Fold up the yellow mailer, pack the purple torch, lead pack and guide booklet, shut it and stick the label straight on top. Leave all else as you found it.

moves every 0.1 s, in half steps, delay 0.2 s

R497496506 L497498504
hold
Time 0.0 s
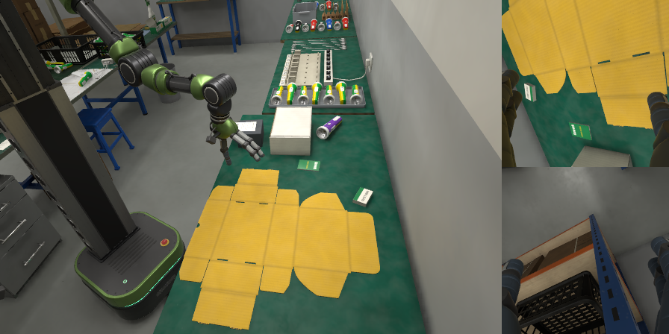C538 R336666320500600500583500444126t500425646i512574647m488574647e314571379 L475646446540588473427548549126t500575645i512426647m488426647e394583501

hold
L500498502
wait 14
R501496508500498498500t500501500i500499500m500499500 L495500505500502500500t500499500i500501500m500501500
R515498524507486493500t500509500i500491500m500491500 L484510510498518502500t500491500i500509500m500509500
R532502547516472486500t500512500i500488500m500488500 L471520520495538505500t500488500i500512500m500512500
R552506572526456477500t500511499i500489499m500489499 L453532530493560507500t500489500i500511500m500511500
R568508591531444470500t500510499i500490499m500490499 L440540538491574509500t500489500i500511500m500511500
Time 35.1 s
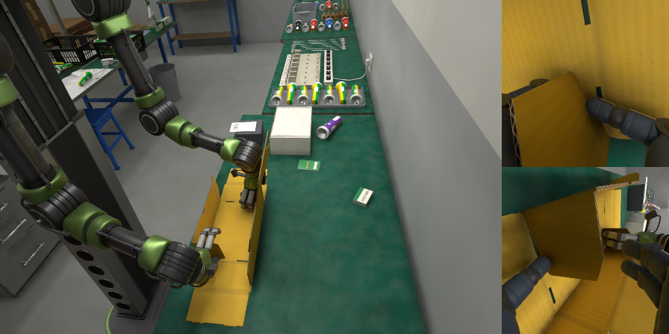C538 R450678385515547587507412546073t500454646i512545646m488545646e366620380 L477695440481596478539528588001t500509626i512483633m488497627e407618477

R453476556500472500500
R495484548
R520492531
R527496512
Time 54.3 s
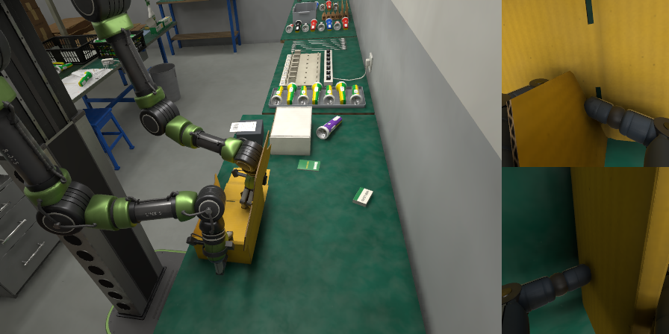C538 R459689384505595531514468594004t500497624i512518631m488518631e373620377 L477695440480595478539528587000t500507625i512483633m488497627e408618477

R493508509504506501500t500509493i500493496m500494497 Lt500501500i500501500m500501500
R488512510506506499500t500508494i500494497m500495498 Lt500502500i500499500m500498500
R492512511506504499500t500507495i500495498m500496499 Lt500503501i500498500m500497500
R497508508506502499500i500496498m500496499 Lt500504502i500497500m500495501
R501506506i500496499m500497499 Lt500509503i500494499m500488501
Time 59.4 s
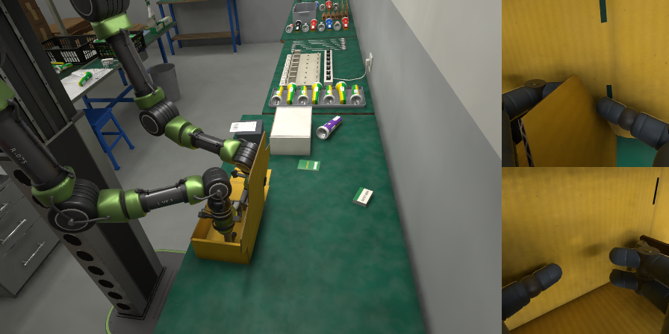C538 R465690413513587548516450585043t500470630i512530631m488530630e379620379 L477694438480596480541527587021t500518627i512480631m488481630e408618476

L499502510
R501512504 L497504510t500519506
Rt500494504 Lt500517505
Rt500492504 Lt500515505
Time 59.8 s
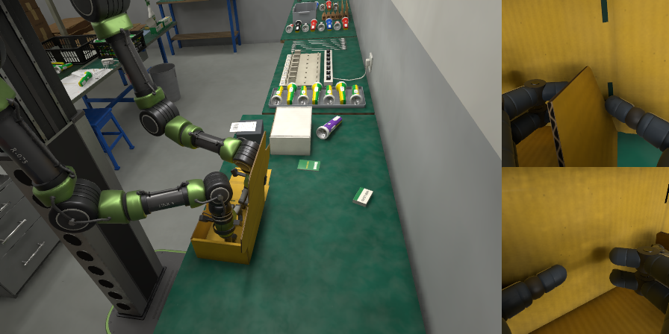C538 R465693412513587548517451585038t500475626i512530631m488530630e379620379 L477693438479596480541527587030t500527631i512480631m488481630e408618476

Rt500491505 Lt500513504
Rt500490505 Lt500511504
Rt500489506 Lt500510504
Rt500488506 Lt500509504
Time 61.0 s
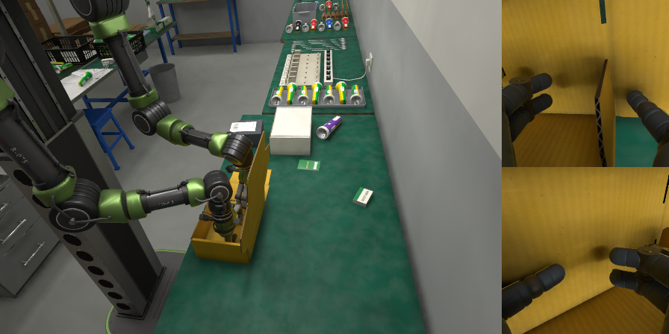C538 R465692413513587547516451586040t500473628i512530631m488530630e379620379 L476687439494597477545523586083t500558646i512458646m488458645e400619480

Rt500483506 L490420513495498495500t500483500
L472448536496496514500t500484500
Rt500483506 L452476568493494533500
L432490591487494549500
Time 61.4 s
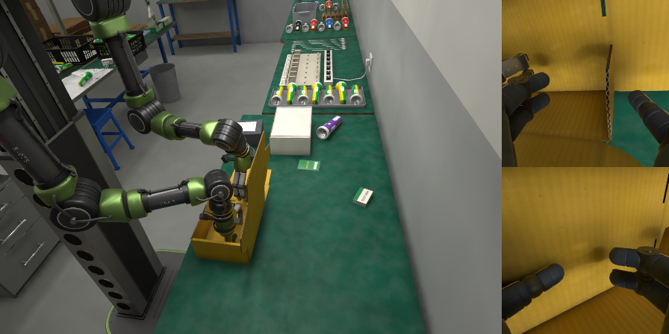C538 R465692413513587547517452586041t500472629i512530631m488530630e379620379 L476675441502596473546523585078t500551645i512456647m488455647e394620484

Rt500482506 L416496607481492558500
L405496613477490559500
Rt500482506 L395500608469486558500
Rt500481506 L387506597459484557500
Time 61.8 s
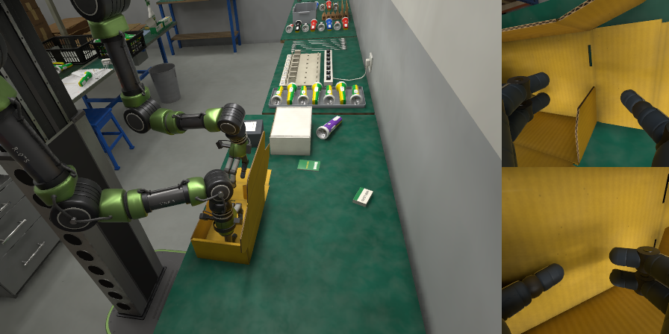C538 R465692413513587547517452586041t500471629i512530631m488530630e379620379 L465673455479591465535540585073t500546645i512456647m488455647e390620486

L390518565445484545500
L404534522431486528500
Rt500480505 L431542488428490506500
L466540469434496484500
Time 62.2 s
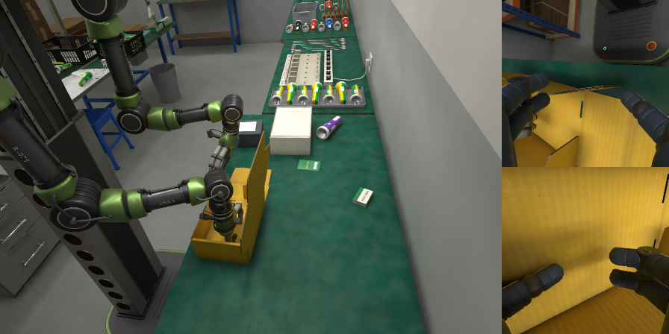C538 R465692413513587547517452586041t500471629i512530631m488530630e379620379 L446674469459571442513567573073t500546645i512456647m488455647e383620486

L505528468451496475500
L540516477471490480500
L565504485488482488500
L577498487497474495500
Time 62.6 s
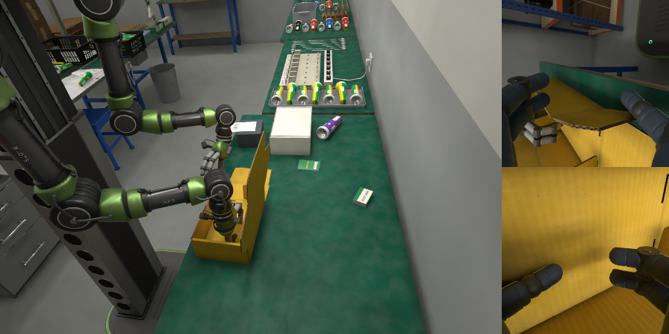C538 R465691413513587547517452586042t500470629i512530631m488530630e379620379 L441679465464548420516587546073t500546645i512456647m488455647e376619483

L576496479500468498500
Rt500480505 L573496468500466500500
L565496457500470500500
L556496448500478500500
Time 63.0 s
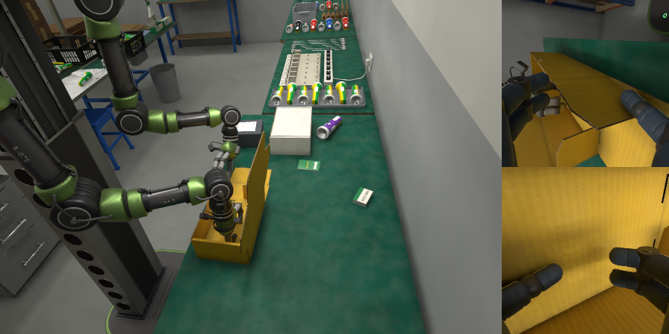C538 R465691413513588547517452586042t500470629i512530631m488530630e379620379 L453679462477547415512588545073t500546645i512456647m488455647e381619484

L543496438500486500500
L528498429500492500500
L513498425
L499500425
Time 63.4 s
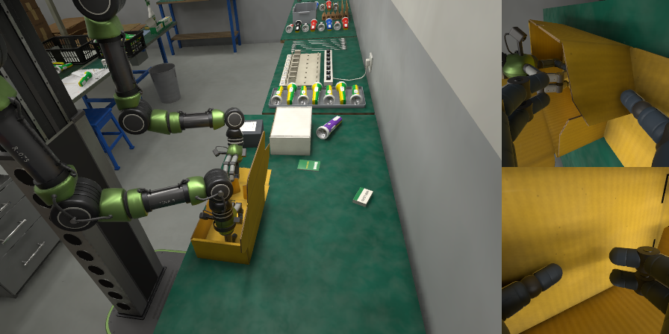C538 R465691413513588547517452586042t500470629i512530631m488530630e379620379 L462678453488547412506588546073t500546645i512456647m488455647e384620485

L484500429t500499501
L469502433
L456502441
L445504450
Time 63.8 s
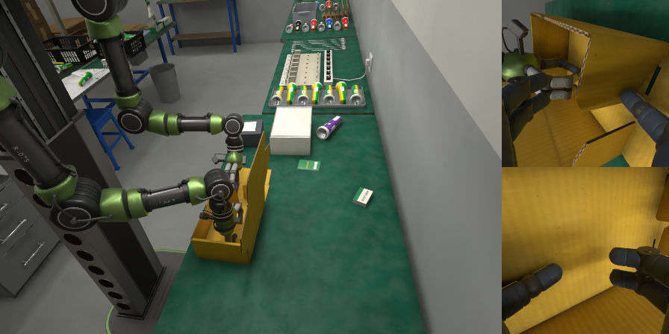C538 R465691413513588547517452586042t500470629i512530631m488530630e379620379 L461678442489547412506588547073t500546646i512456647m488455647e383620486

L449504464
L465502479
Lt500499499
hold
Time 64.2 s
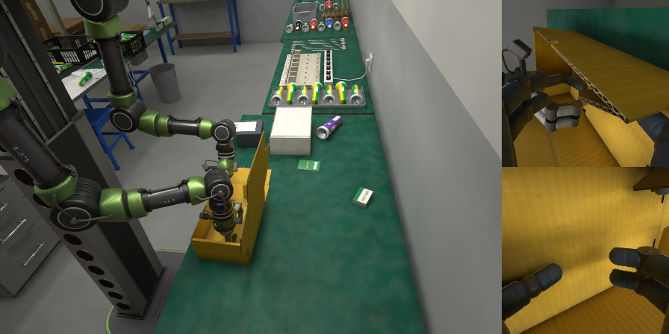C538 R465691413513588547517452586042t500470629i512530631m488530630e379620379 L453678434489547412506588547073t500546646i512456647m488455647e376619488

hold
hold
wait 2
L502502498
L504504499
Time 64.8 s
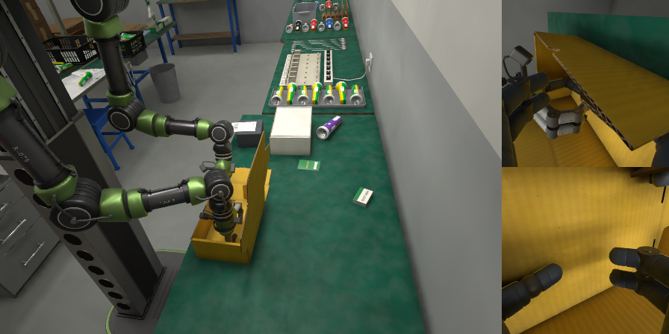C538 R465691413513588547517452586042t500470629i512530631m488530630e379620379 L452678434489546412506589546072t500545645i512456647m488455647e374619489

hold
hold
hold
L501504494t500497496i500504495m500504495
L507508493502500500500t500488484i500512484m500512484
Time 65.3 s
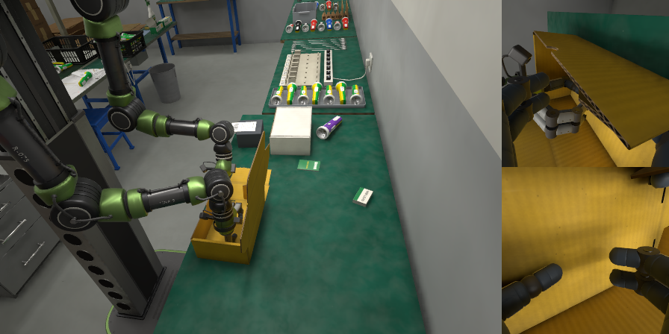C538 R465691413513588547517452586042t500470629i512530631m488530630e379620379 L452679434489546412506589546072t500545645i512456647m488455647e375619489

L531510507t500490491i500507495m500507495
L558510529t500489497i500507499m500507499
L567510564t500483493i500513496m500513496
L562506588500502500500t500478489i500519491m500519491
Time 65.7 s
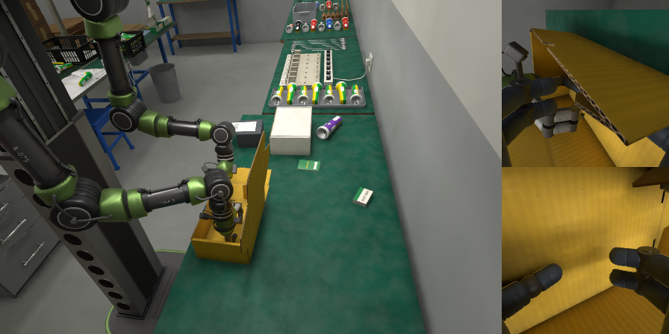C538 R465691413513587547517452586042t500470629i512530631m488530630e379620379 L454680434489547412506588547052t500534635i512465638m488465638e376619489

L551482582501508496500t500483490i500514492m500514492
L543454563503516490500t500513500i500491497m500491497
L544430557510522485500
L549422566515526482500t500518503i500487500
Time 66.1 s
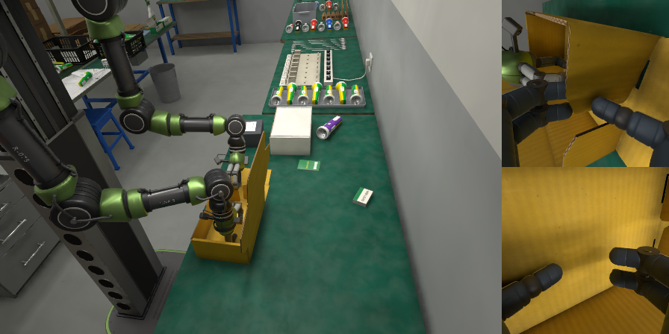C538 R465691413513588547517452586042t500470629i512530631m488530630e379620379 L464679446487547413508588546015t500514626i512482631m488482631e385620486

L550450588522520485500t500507501i500495500
L545490608528510490500t500502500
L538530617533500497500
L529556617532494501500
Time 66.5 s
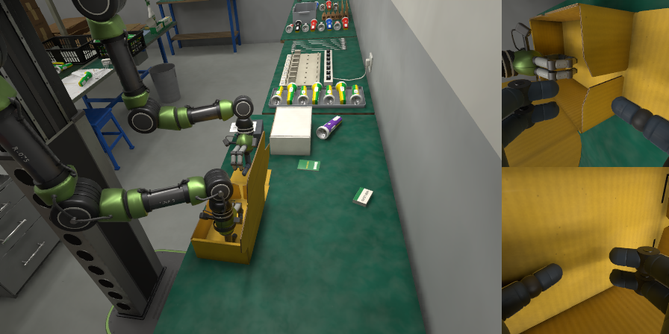C538 R465691413513587547517452586042t500470629i512530631m488530630e379620379 L471669458482556419522583552048t500533630i512468631m488468631e391620486

L522570610532492503500
L516574601530490502500
L512570585526490502500
L507564566522492501500
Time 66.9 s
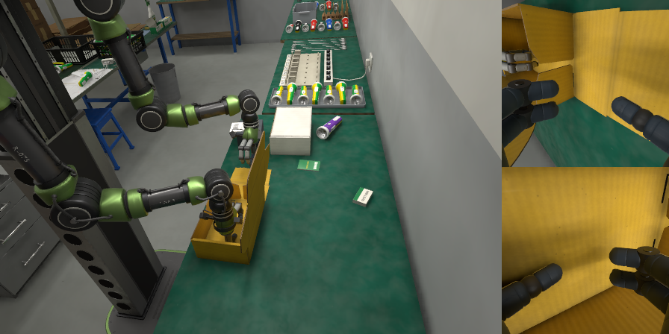C538 R465691413513588547517452586042t500470629i512530631m488530630e379620379 L476678477484569429520572566048t500533630i512468631m488468631e397620487

L503550537
L501538510
L497528492504498501500
L497518481
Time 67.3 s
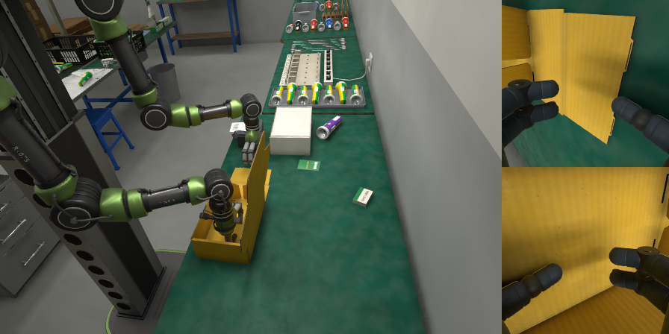C538 R465691413513588546517452586042t500470629i512530631m488530630e379620379 L477688488486576436517565574048t500533630i512468631m488468631e400620488

L495512477
L495506477
L497504479
L497504479
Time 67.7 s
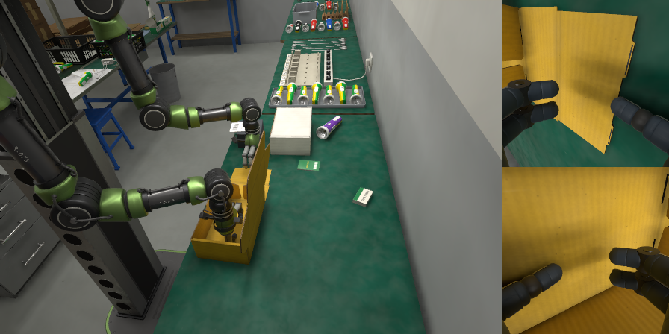C538 R465691413513588546517452586043t500470629i512530631m488530630e379620379 L477690486486577438516564575047t500533629i512468631m488468631e400620488

L497498481
L497488481t500498502
Rt500482506 L497478481
L495468479t500494501
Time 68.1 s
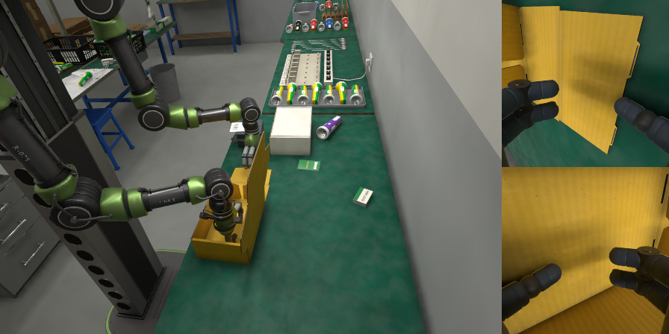C538 R465691413513588546517452586043t500469629i512530631m488530630e379620379 L477690485487578438516563576051t500536629i512468631m488468631e399620488

L496456475t500491500
L492450469t500489499
L492446458t500487498
L489448450t500485497
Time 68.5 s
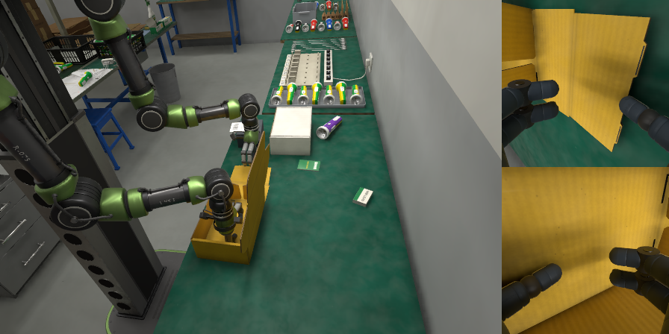C538 R465691413513588546517452586043t500469629i512530631m488530630e379620379 L476684484487578439516563576056t500541632i512468631m488468631e397620487

L487454439t500484497
L485464435t500485497
Rt500483505 L488480446
hold
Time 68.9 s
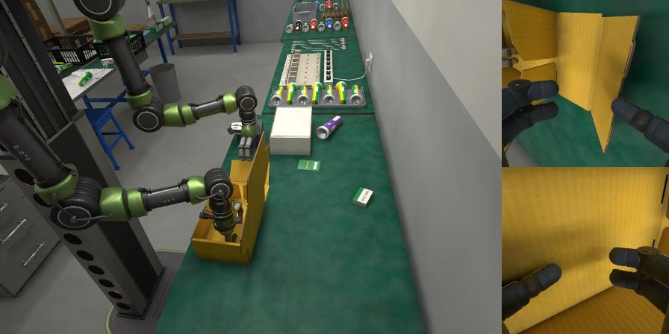C538 R465691413513588546517452586043t500469630i512530631m488530630e379620379 L475674479487579439516562577044t500529627i512468631m488468631e395620486

Lt500504504
Rt500481506 Lt500507505
Lt500510505
Lt500512505
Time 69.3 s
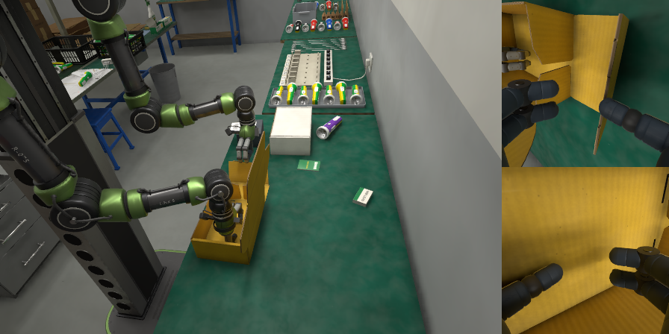C538 R465691413513588547517452586042t500470629i512530631m488530630e379620379 L474672473487577438517563576036t500521625i512468631m488468631e393620486

Lt500513505
Rt500481505 Lt500513505
Lt500514506
Lt500513506
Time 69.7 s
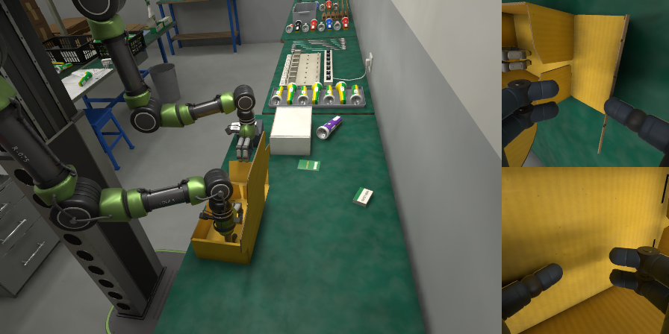C538 R465691413513588546517452586042t500470630i512530631m488530630e379620379 L474672474487577438517563575041t500526627i512468631m488468631e393620486

Lt500513505
Lt500512505
hold
Lt500510505
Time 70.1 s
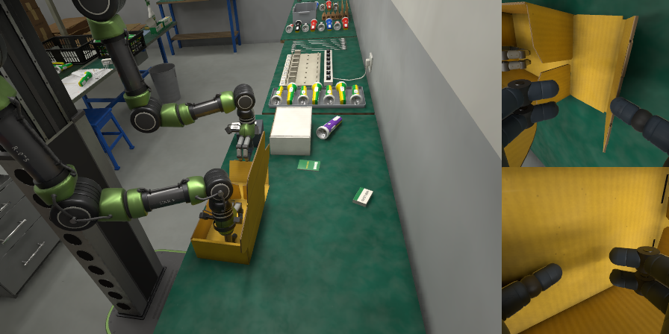C538 R465691413513588546517452586043t500470630i512530631m488530630e379620379 L474671475487578439517563576047t500532629i512468631m488468631e394620486

Lt500509504
Lt500508504
Lt500507504
Lt500505504
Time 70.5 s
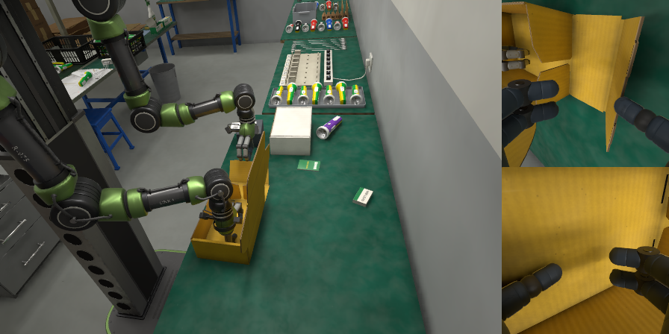C538 R465691413513588546517452586043t500470630i512530631m488530630e379620379 L474671475487578439517562576051t500536629i512468631m488468631e394620486

Lt500508507i500497503m500498503
L502510502487502504500t500518517i500489515m500489515
L508506525479502505500t500520518i500483515m500483515
L514522544466502509500t500527513i500481510m500481510
L515542553456502512500t500518504i500477503m500477503
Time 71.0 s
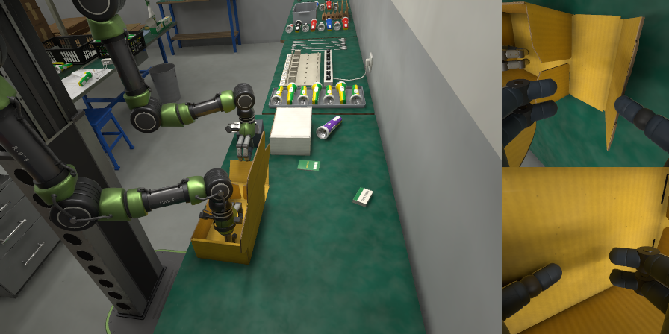C538 R465691413513588546517452586043t500469630i512530631m488530630e379620379 L475670476487578439517562577057t500538634i512463637m488464637e394620486

L516550559450502511500t500512501i500477501m500477501
L514558557448500511500t500509500
L510558542452500509500i500491499m500491499
L506552525458500510500t500503499
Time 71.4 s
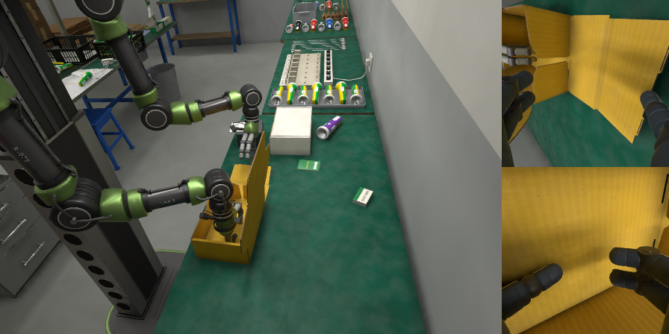C538 R465691413513588547517452586042t500470629i512530631m488530630e379620379 L477675483483564425514577563118t500570647i512435647m488435647e402620489

L497548493464500509500t500512495
L491538464469500508500t500521491i500499500m500499500
L485522439473500508500t500529488
L480510426475500508500t500537485
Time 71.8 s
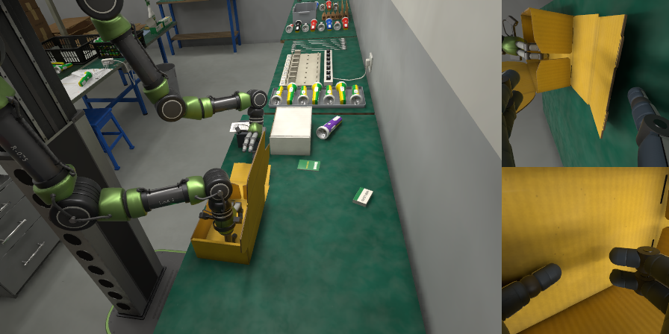C538 R465691413514587547516452586044t500469630i512530631m488530630e380620379 L479680491481546413510589545110t500554653i512427646m488427646e413617496

Rt500483505 L477504420475502506500t500541483
L478504418475502506500t500542482
L477500422475502508500t500542481
L481496424475500508500t500541479
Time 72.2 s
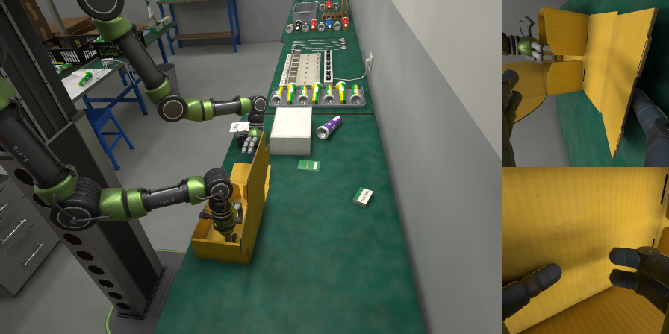C538 R465691413513588546517452586043t500469630i512530631m488530630e379620379 L477679484480535409508594534114t500557650i512426646m488426646e413617495

L481494424475500508500t500540478
L479496420475500508500t500536478
L481494424475500508500t500531481
L483488433473500508500t500526484
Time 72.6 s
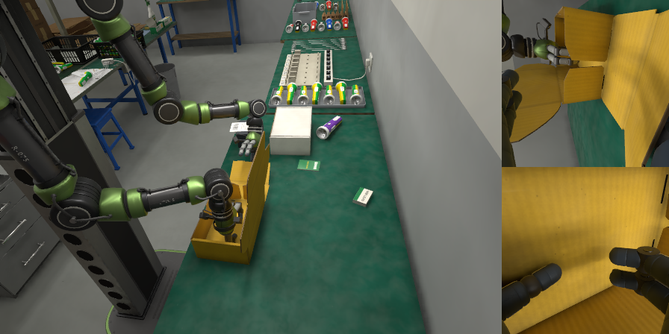C538 R465691413513588546517452586043t500469630i512530631m488530630e380620379 L475675474479526406507597525126t500573645i512426646m488426646e410618493

L486482443473502508500t500521487
Rt500483505 L489476450473502508500t500515490
L489472452475502508500t500509494
Rt500483505 L489466450479500507500t500501499
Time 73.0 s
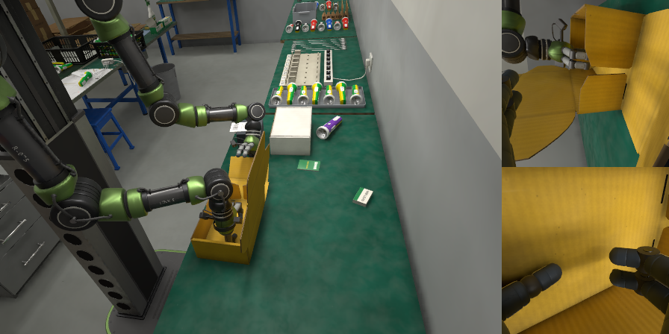C538 R465691413513588546517452586043t500469630i512530631m488530630e379620379 L474671465479516404505599516126t500589638i512426646m488426646e407619491

L489464452t500494505
L489464452t500488509
L488470456t500486509
L490476460t500485509
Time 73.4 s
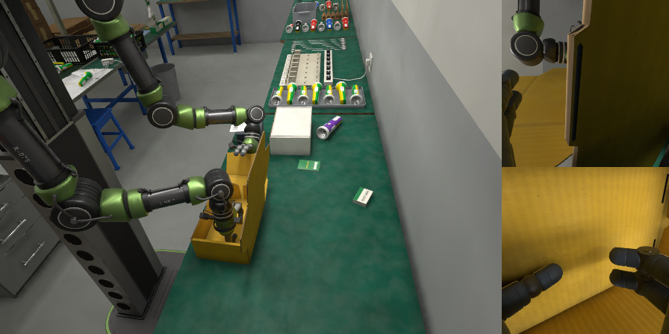C538 R465691413513588546517452586042t500470629i512530631m488530630e379620379 L472666458478506403501600506126t500596633i512426646m488426646e405619490

L492484471t500483509
L497492481t500484508
Lt500486506
Lt500489504
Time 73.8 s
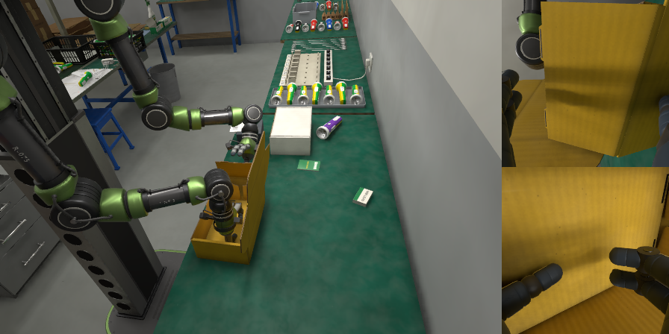C538 R465691413513588546517452586042t500470629i512530631m488530630e379620379 L471662452478505403501600504126t500584642i512426646m488426646e401620488

Rt500482505 Lt500492503
hold
L500500498t500496501
Lt500498500
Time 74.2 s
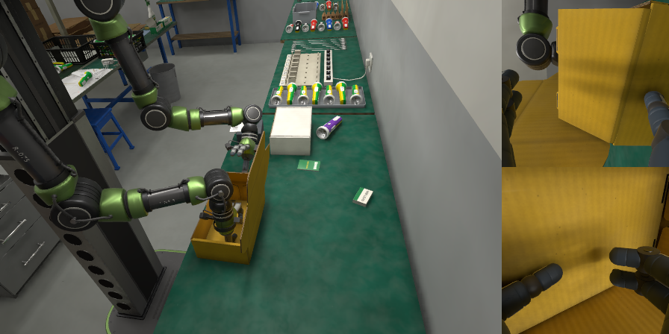C538 R465691413513588546517452586042t500470629i512530631m488530630e379620379 L470661451478504402501600504126t500572647i512426646m488426646e401620488

L500504500494500501500t500496499i500507500m500507500
L501514504481500503500t500491498i500512500m500512500
L501528506475500506500t500491499i500512500m500512500
L501538504t500490500i500511500m500511500
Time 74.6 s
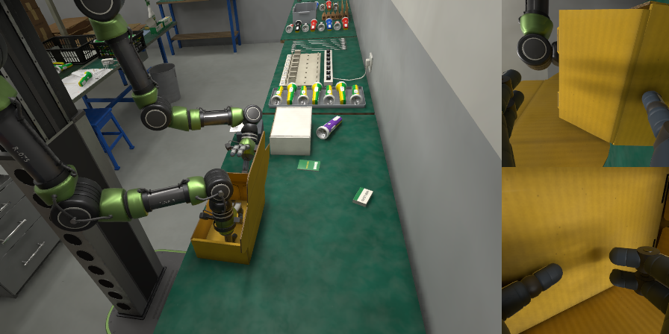C538 R465691413513588546517452586042t500470629i512530631m488530630e379620379 L470662451478503402501600502122t500569646i512430647m488430647e401620488

L500542498494500501500t500488500i500511500m500511500
L498542488510500497500t500489500i500511500m500511500
L495538479525500494500t500489500i500511500m500511500
L494528473535500493500t500491496i500511497m500511497
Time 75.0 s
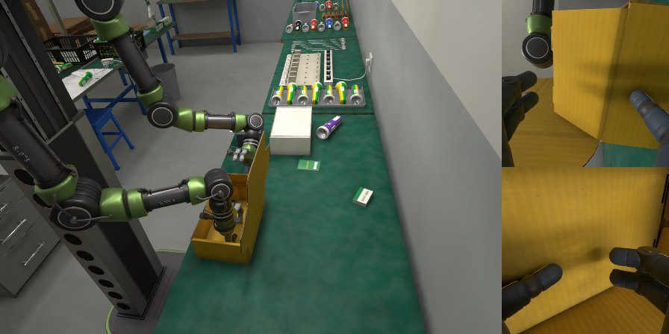C538 R465691413513588546517452586043t500470629i512530631m488530630e379620379 L471667453478493403499600494092t500554646i512445647m488445647e406619489

Rt500481505 L492518471542500492500i500506499m500506499
L494512469542500492500i500505497m500505497
L494510471544500490500t500499500i500504499m500504499
L494510469548500489500t500502500i500502498m500502498
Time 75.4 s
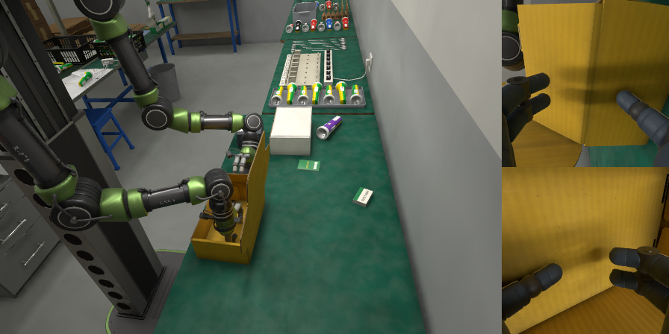C538 R465691413513588546517452586043t500470629i512530631m488530630e379620379 L470672450478513403503599513067t500540642i512456645m488456645e402619488

L493512467552500487500t500503500
L493514467552500487500t500504500
L494514469550500489500t500503500i500500499m500500499
Rt500482505 L496514475546500490500
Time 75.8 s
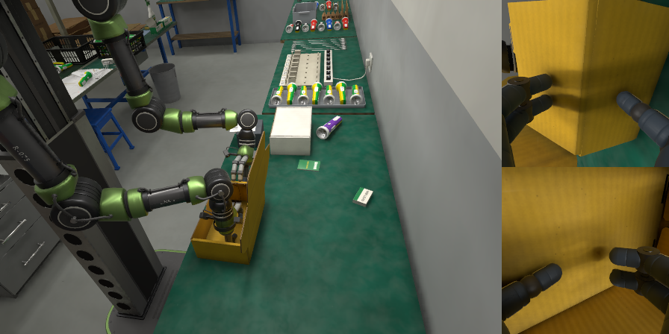C538 R465691413513588546517452586043t500470629i512530631m488530630e379620379 L469674446480541411509591540065t500541641i512459643m488459643e395620486

L497516479540500490500
L496516483536500491500t500501501
L498516486533500493500
L498516488531500492500t500500501
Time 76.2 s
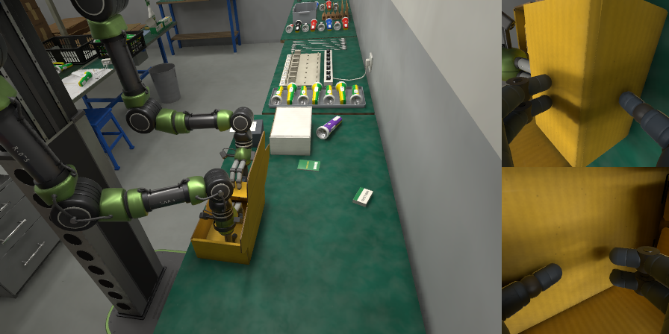C538 R465691413513588546517452586043t500470629i512530631m488530630e379620379 L468676443483563424514578561067t500543641i512459642m488459642e391620486

L499516490529500494500
L499516490527500494500t500499501
L501514492527500494500
L501514492523500493500m500500501
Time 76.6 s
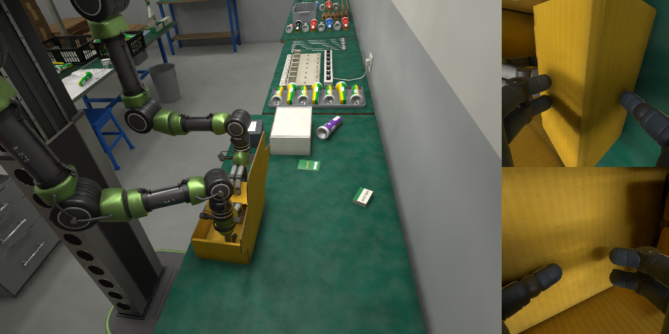C538 R465691413513588546517452586043t500470629i512530631m488530630e379620379 L468679442485575436516566573068t500544642i512459642m488459642e390620486

L501512494519500495500t500498500
Li500500501
L503506496m500501500
Lt500499499
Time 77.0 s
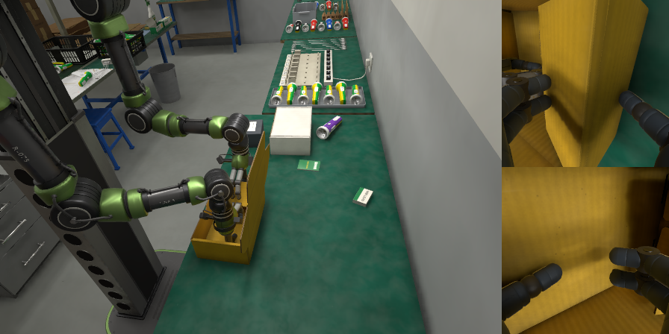C538 R465691413513588547517452586043t500470629i512530631m488530630e379620379 L468681442487583445518556581067t500543642i512459642m488458643e391620486

Lt500499499
Li500501500m500501500
Lt500497500i500503500m500503500
L501506496506498499500t500494500i500505500m500505500
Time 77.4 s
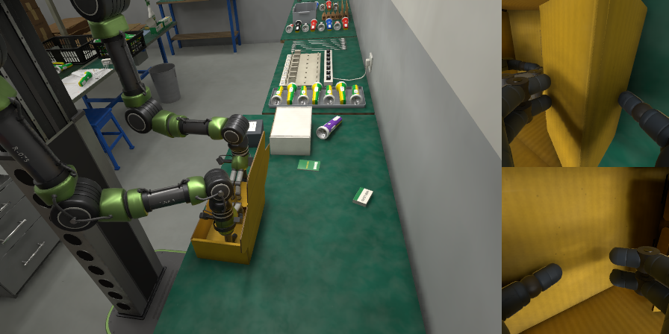C538 R465691413513588546517452586043t500470629i512530631m488530630e379620379 L468681442488584446518555581066t500542641i512458643m488459643e391620486

L501512494512500498500t500494499
L501518494517500496500
L501522492519500495500
L501524492519500495500
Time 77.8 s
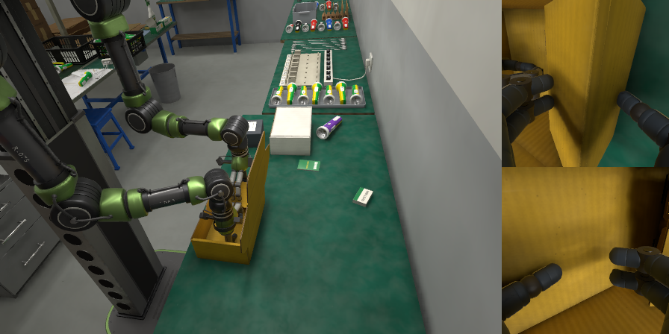C538 R465691413513588546517452586043t500470629i512530631m488530630e379620379 L468682442489586450519552584061t500539641i512462643m488462643e391620486

L501524494519500497500
L501520496519500497500
L500518500521500497500t500499501
L502514502521500495500t500498500i500501499m500501499
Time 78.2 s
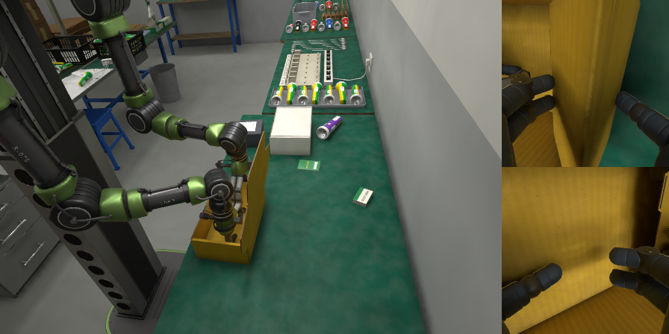C538 R465691413513588546517452586043t500470629i512530631m488530630e379620379 L468685441491591459520542589058t500538640i512462643m488463643e392620485

L501512504521500495500
L503510507521500495500
L503508508519500497500
L503506508
